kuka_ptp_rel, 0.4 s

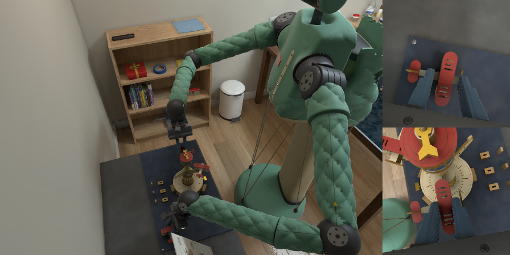R joints 66 13 -81 101 -104 71 -22, 628 260 186, -11 45 -88, 96 27 2, 19. L joints 17 72 -39 108 -135 58 53, 682 573 39, 42 11 -90, 27 -96 0, 36. Torso joints 800. Camera 564 1054 1136, 2 -71 -71, -100 1 -3

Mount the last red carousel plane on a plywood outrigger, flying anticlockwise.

R: PTP_REL {A1 -0.01, A2 -0.05, A3 0.01, A4 -0.05, A5 0.03, A6 -0.01, A7 0.03}
R: GRIP(35.6)
L: PTP_REL {A1 -0.04, A2 -0.01, A3 -0.02, A4 -0.10, A5 0.08, A6 -0.10, A7 -0.10}
L: GRIP(0.0)
